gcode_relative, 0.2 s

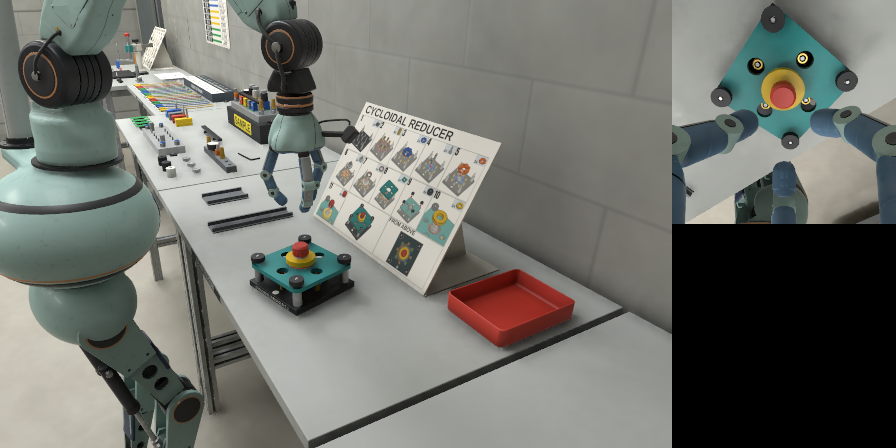R 199 -425 979, 0 -1 -100, -99 -13 0, 42, tips 0 -29 146, 25 15 146, -25 15 146. Base. Camera -309 -1064 1305, 62 66 -42, 73 -68 0

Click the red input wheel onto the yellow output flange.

M2
